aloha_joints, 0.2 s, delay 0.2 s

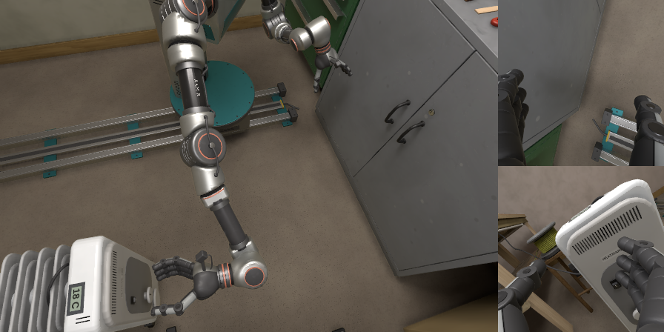R joints 49 56 -82 26 28 -108 -117, 282 -903 588, -84 -54 0, -47 73 -50, 85, tips 0 -52 145, 23 51 147, 0 51 147, -23 51 147. L joints 19 6 -49 116 -5 -103 90, 535 72 479, 51 -1 -86, -64 -68 -37, 126, tips 0 76 145, 23 -74 147, 0 -74 147, -23 -74 147. Torso joints 333. Base. Camera 460 -868 1341, -11 44 -89, 93 35 6
[0.329, 0.100, -0.850, 2.016, -0.083, -1.800, 1.579, 1.00, 0.000, 0.076, 0.145, 0.023, -0.074, 0.147, 0.000, -0.074, 0.147, -0.023, -0.074, 0.147, 0.849, 0.981, -1.439, 0.453, 0.483, -1.883, -2.036, 0.68, 0.000, -0.052, 0.145, 0.023, 0.051, 0.147, 0.000, 0.051, 0.147, -0.023, 0.051, 0.147, 0.333, 0.000, 0.000, 0.000]

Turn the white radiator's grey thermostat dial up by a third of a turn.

[0.337, 0.102, -0.854, 2.021, -0.076, -1.809, 1.585, 1.00, 0.000, 0.076, 0.145, 0.023, -0.074, 0.147, 0.000, -0.074, 0.147, -0.023, -0.074, 0.147, 0.858, 1.001, -1.466, 0.491, 0.506, -1.898, -2.025, 0.68, 0.000, -0.052, 0.145, 0.023, 0.051, 0.147, 0.000, 0.051, 0.147, -0.023, 0.051, 0.147, 0.325, 0.000, 0.000, 0.000]
